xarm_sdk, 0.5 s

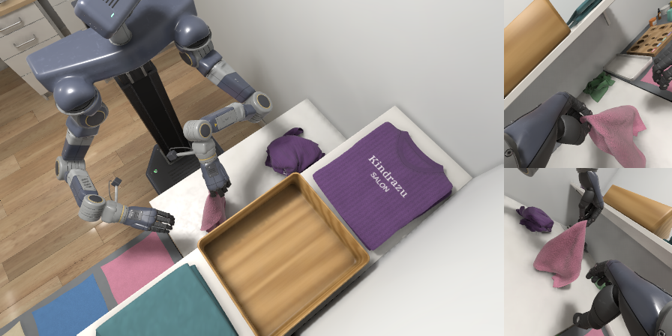R 461 -225 184, 23 25 -94, 63 69 34, 69, tips 15 5 124, 21 89 125, 4 89 125, -13 90 122, -27 90 109. L 507 -13 259, 11 -3 -99, -97 23 -12, 0, tips 12 -50 120, 23 -58 126, 1 -55 126, -12 -48 121, -28 -50 109. Base. Camera 848 -98 1286, -30 22 -93, 59 81 0
right.set_servo_cartesian([460.9, -225.4, 183.5, 160.0, 0.2, 137.5])
right.set_gripper_position(615)
right.move_thumb(14.7, 4.7, 124.3)
right.move_index(21.4, 89.0, 125.2)
right.move_middle(4.0, 89.1, 125.0)
right.move_ring(-12.7, 89.6, 121.9)
right.move_little(-27.2, 90.5, 108.8)
left.set_servo_cartesian([506.8, -13.2, 259.0, -173.3, -0.2, -103.6])
left.set_gripper_position(0)
left.move_thumb(12.2, -50.5, 119.6)
left.move_index(23.1, -57.9, 126.4)
left.move_middle(1.5, -55.2, 125.7)
left.move_ring(-12.1, -48.3, 121.2)
left.move_little(-28.0, -50.5, 109.1)
base.move(0.0, 0.0, 0.0)

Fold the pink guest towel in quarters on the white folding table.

right.set_servo_cartesian([460.8, -225.4, 183.4, 160.0, 0.2, 137.5])
right.set_gripper_position(617)
right.move_thumb(14.7, 4.5, 124.3)
right.move_index(21.4, 89.2, 125.1)
right.move_middle(4.0, 89.3, 125.0)
right.move_ring(-12.7, 89.8, 121.9)
right.move_little(-27.5, 91.1, 108.7)
left.set_servo_cartesian([511.9, 0.5, 311.4, -170.4, 0.0, -104.9])
left.move_thumb(20.5, -79.8, 100.2)
left.move_index(18.9, -30.2, 113.2)
left.move_middle(4.5, -40.2, 118.7)
left.move_ring(-12.1, -48.2, 121.2)
left.move_little(-27.9, -49.7, 109.1)
